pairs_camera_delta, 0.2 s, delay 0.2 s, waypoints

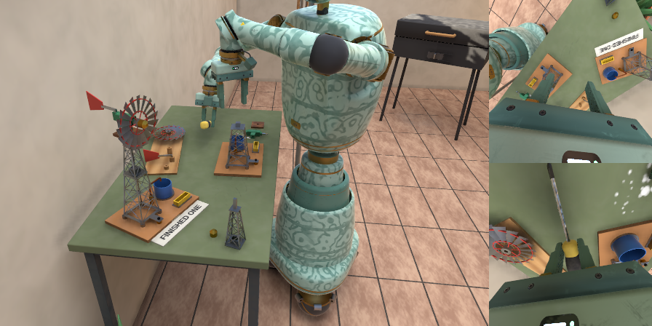R -148 -161 1548, -9 96 25, 99 12 -8, 27. L -34 -182 1115, 1 86 51, -91 22 -35, 60. Base. Camera 729, 0 -86 -51

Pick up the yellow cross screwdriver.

R: position x=-20 y=+3 z=-103 rotation rx=-24.8 ry=-0.6 rz=+6.1 grip=-27 | L: position x=-60 y=-45 z=+55 rotation rx=-0.3 ry=+19.1 rz=+11.9 grip=-3 | base forward=+0 left=+0 turn_left=+0.1
